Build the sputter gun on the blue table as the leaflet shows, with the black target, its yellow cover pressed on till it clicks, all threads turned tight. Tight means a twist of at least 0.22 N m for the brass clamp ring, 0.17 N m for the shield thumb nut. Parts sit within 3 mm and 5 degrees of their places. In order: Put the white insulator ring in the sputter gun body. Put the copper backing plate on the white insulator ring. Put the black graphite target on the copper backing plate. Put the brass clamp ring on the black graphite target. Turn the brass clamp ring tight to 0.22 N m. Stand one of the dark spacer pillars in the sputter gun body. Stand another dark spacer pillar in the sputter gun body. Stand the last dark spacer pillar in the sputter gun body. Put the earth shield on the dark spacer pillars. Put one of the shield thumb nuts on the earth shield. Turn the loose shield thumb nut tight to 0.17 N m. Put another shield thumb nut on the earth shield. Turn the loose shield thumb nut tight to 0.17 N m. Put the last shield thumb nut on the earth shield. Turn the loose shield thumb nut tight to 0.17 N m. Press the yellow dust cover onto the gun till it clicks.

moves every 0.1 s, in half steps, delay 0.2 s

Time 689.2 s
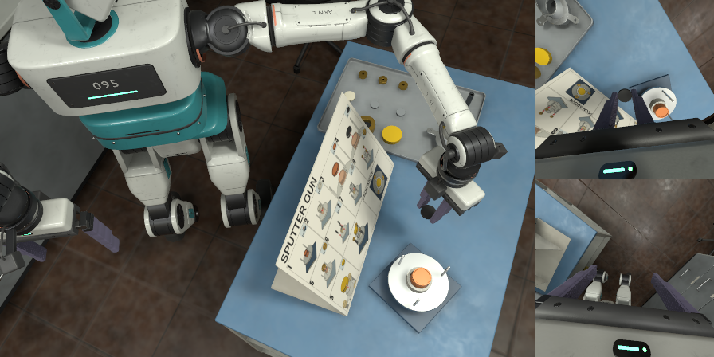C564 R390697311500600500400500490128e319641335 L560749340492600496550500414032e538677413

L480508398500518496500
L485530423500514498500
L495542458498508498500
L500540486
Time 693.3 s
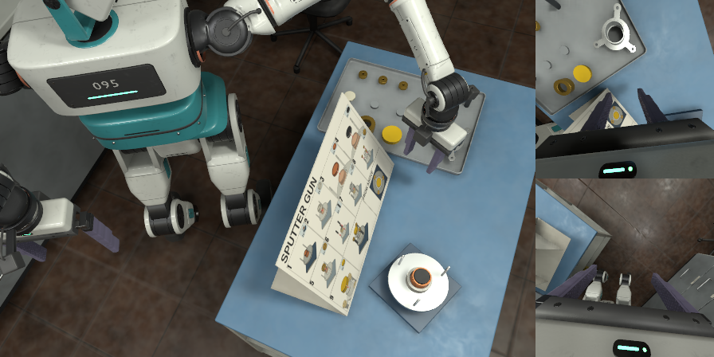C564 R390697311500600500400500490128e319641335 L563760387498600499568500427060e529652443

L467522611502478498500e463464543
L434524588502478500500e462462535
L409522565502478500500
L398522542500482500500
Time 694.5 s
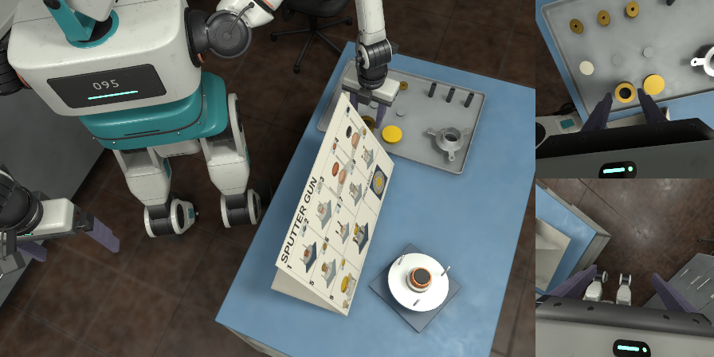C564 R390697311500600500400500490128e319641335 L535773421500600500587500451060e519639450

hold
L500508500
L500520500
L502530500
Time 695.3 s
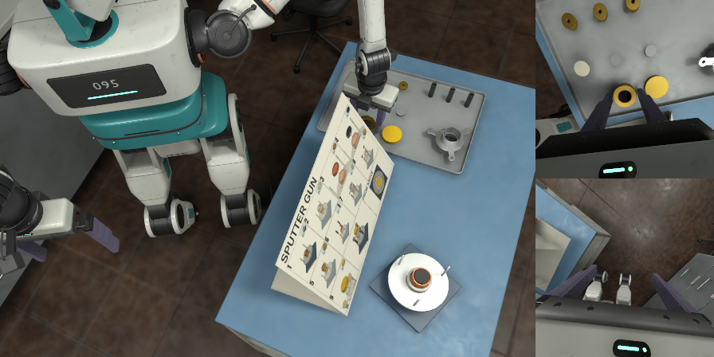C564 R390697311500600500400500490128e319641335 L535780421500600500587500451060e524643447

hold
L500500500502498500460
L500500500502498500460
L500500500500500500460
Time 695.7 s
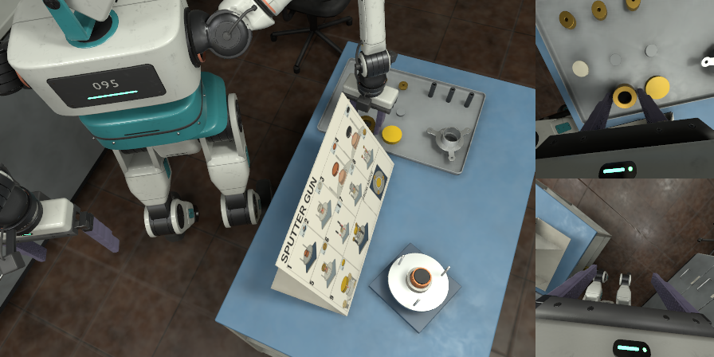C564 R390697311500600500400500490128e319641335 L535781421500600500587500451060e524644447

L500500500500500500460
L500500500500500500490
L500498500500500500490
L500498500500500500490
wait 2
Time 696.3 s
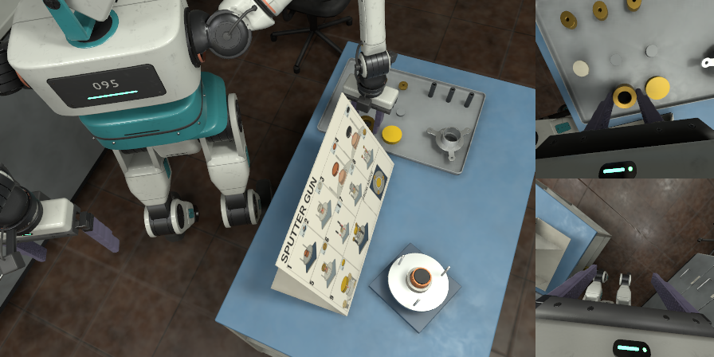C564 R390697311500600500400500490128e319641335 L535781421500600501587500451052e524644447

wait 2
L500482500
L506462499
L528436495500498500500e464468532
L553422488500496500500e460474539
L584436478498492500500e483500526
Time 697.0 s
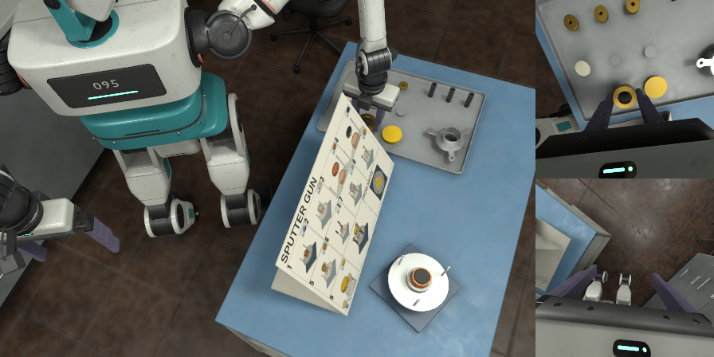C564 R390697311500600500400500490128e319641335 L536777421500600501587500451052e522641448

L605460466498490500500e514526502
L595474436500488500500e535534476
L574474409500486498500e541530457
L543476388500486498500e540526447
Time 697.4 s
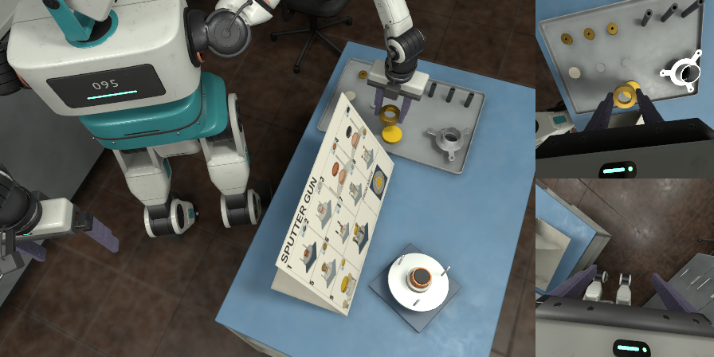C564 R389697311500600500400500490128e319641335 L552764416499600500590500456052e518641453

L518478379500488498500e538528445
L501480375500488498500e536532445
L491480374500488498500e534538446
L487480375500488500500e532548444
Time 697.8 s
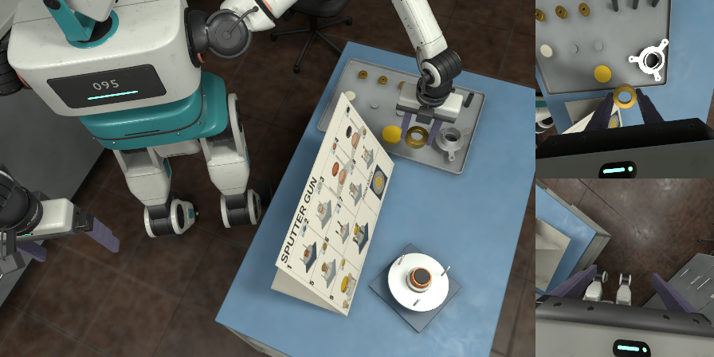C564 R390697311500600500400500490128e319641335 L563758390500600500594500466052e529649439

L485480373498490500500e531564440
L485480373498490500500
L485480373498488498500
L485482375498488498500
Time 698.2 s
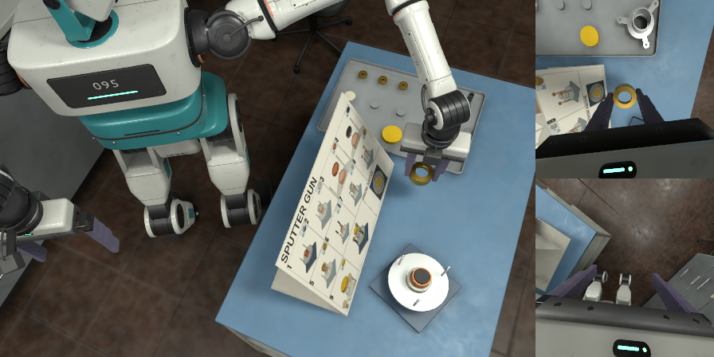C564 R390698311500600500400500490128e319641335 L560754362500600501597501474052e536663426

L487480373498490498500
L487480373500490500500
L485482373500490500500e469568369
L486490379498490498500e463530371
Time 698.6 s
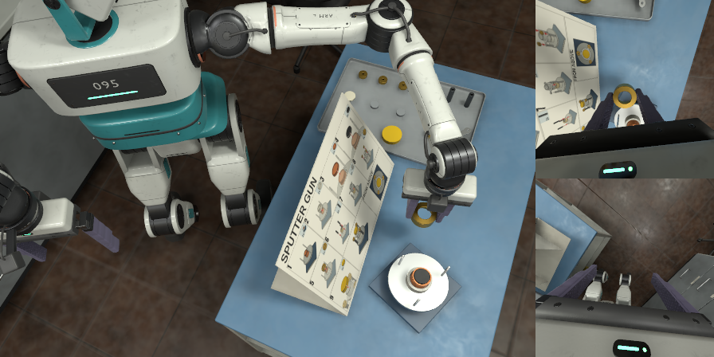C564 R390697311500600500400500490128e319641335 L557750335499600500599501483052e536686403

L487500393498492496500e458512386
L492518432498496496500
L499530474
L506522497498500498500
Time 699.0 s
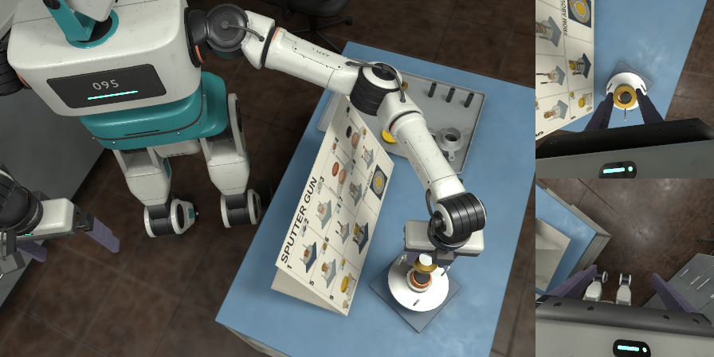C564 R390698311500600500400500490128e319641335 L554749311499600501599501490052e528691380

hold
hold
hold
L500502500500486500500
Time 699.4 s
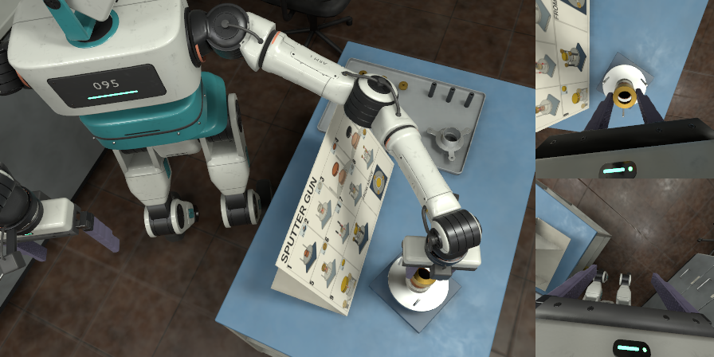C564 R390697311500600500400500490128e319641335 L554753310500600500600500490052e528692380

L500506500500474500500
L498512500500476500500
L498516500500484500500
L500516500
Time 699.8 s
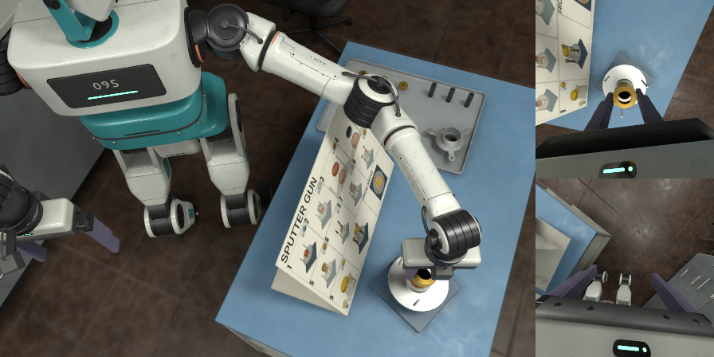C564 R390697311500600500400500490128e319641335 L554754310500600500600500502052e528692380

L500518500
L500518500
L500516500
hold
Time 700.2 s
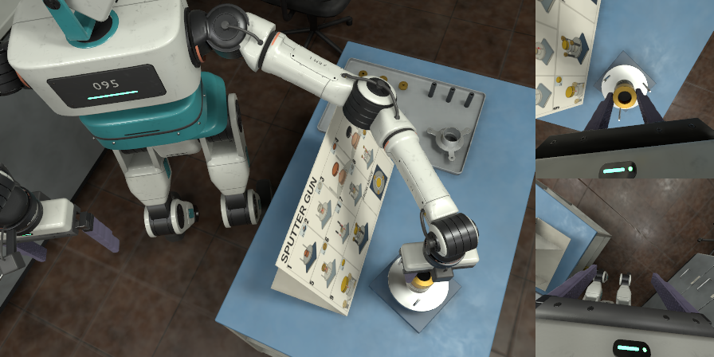C564 R390697311500600500400500490128e319641335 L554758310500600500600500507052e527694380

hold
hold
L500504500500548500500
L500504500500598500500
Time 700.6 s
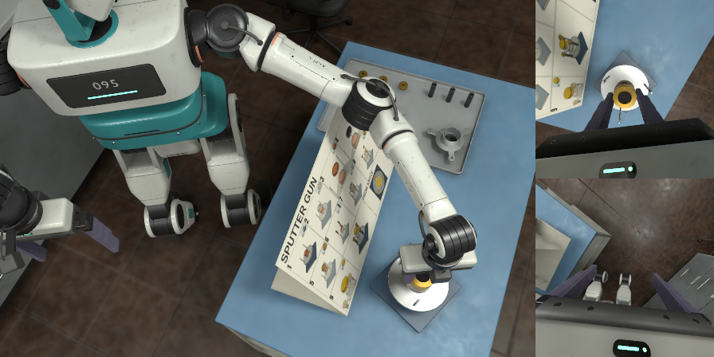C564 R390697311500600500400500490128e319641335 L554759310500600500600500507052e527694380

L500504500500618500500
L500504500500620498500
L500504500500620498500
L500504500500620500500
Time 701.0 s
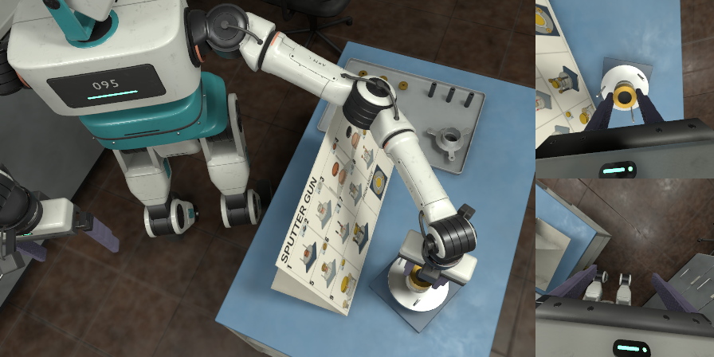C564 R389697311500600500400500490128e319641335 L554759310500600500575500434052e527693380

L500504500500620500500
L500504500500620500500
L500502500500620500500
L500502500500622500500
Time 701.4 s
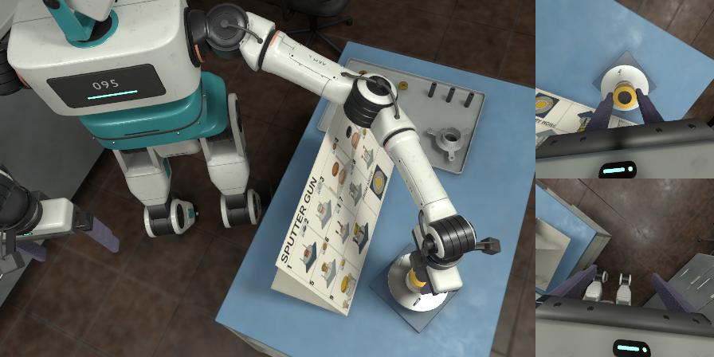C564 R389697311500600500400500490128e319641335 L554759310500600500495500400052e528692380

L500502500500620500500
L500502500500620500500
L500502500500620500500
L500502500500618500500
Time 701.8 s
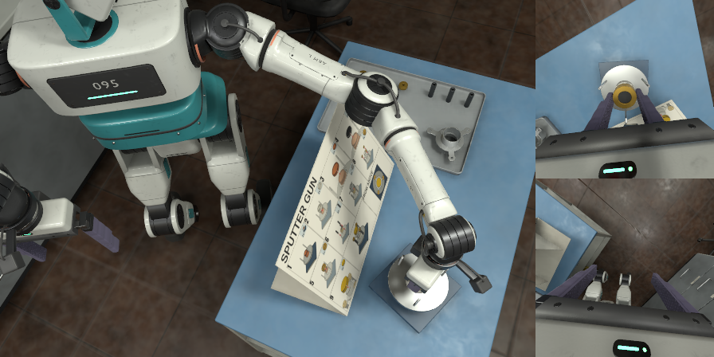C564 R390697311500600500400500490128e319641335 L554759310500600500419500442052e528691380

L500502500500618500500
L500502500500618500500
L500502500500618500500
L500502500500620500500
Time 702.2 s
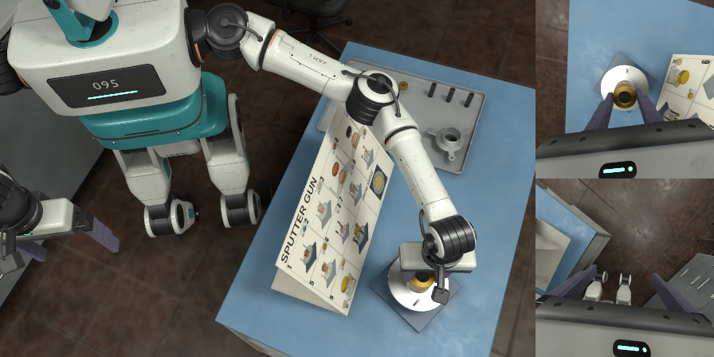C564 R390697311500600500400500490128e319641335 L554759310500600500404500527052e528690380

L500502500500620500500
L500502500500618500500
L500502500500618500500
L500502500500620500500
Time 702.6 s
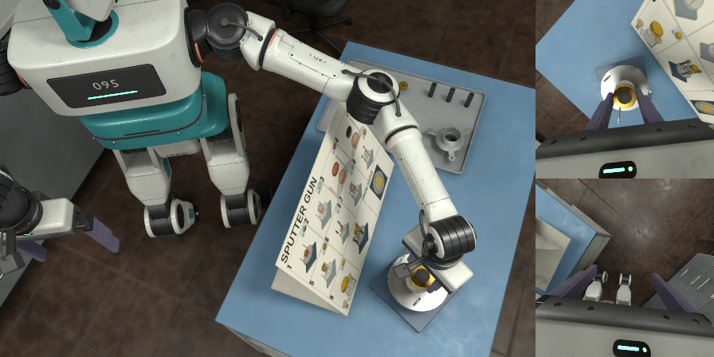C564 R390697311500600500400500490128e319641335 L554759310500600500461500592052e529689380

L500502500500620500500
L500502500500618500500
L500502500500618500500
L500502500500610500510
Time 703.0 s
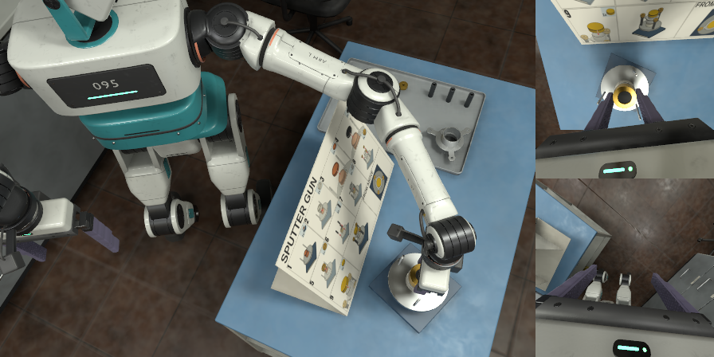C564 R390697311500600500400500490128e319641335 L554759310500600500547500588052e529689380

L500502500500570500506
hold
hold
L500500500500492500500
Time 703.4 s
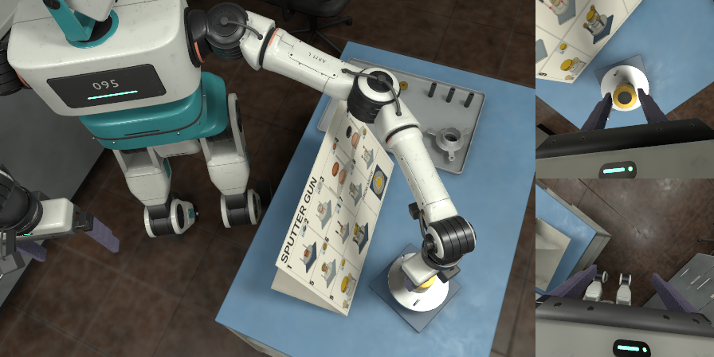C564 R390697311500600500400500490128e319641335 L554760310500600500585500552062e529688380

L500500500500452500500
L500500500500406500500
L500500500500386500500
L500500500500384500500
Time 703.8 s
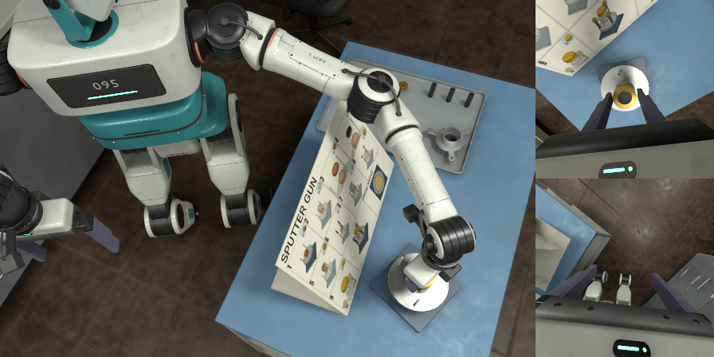C564 R390697311500600500400500490128e319641335 L554760310500600500562500579058e529689380

L500500500500384500500
L500498500500384500500
L500498500500382500500
L500500500500382500500
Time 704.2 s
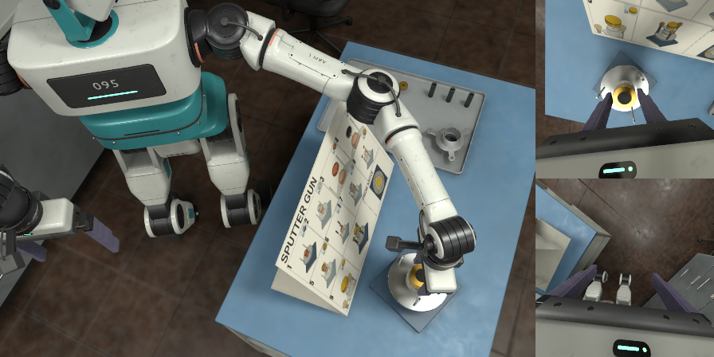C564 R390697311500600500400500490128e319641335 L554760310500600500479500598058e529689380

L500500498500384500500
L500500498498384500500
L500500500500382500500
L500500502500382500500
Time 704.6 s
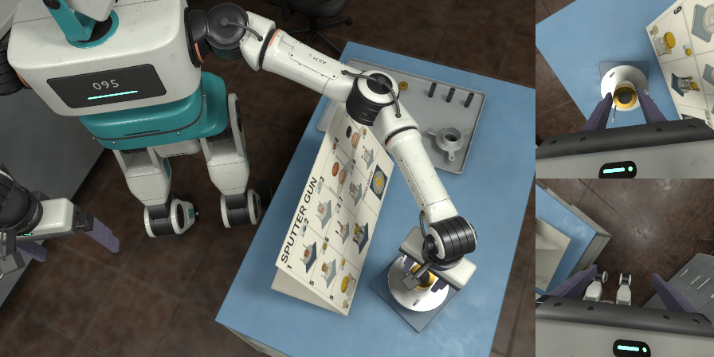C564 R390697311500600500400500490128e319641335 L554760310500600500417500555058e528690380

L500500500500384500500
L500500500500384500500
L498500500500384500500
L500500500500382500500
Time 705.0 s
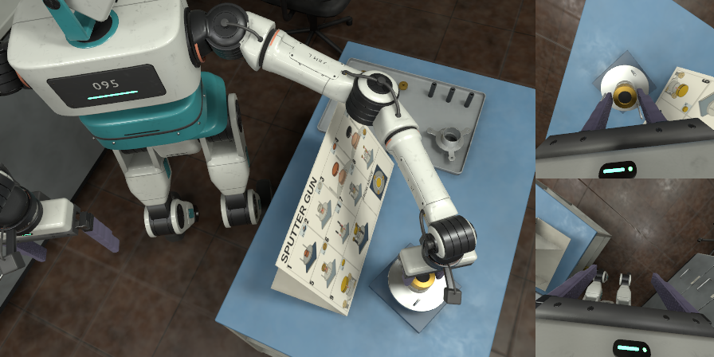C564 R390697311500600500400500490128e319641335 L554760310500600500408500461058e528691380

L502500500500382500500
L500500500500384500500
L500500500500384500500
L500500500500384500500
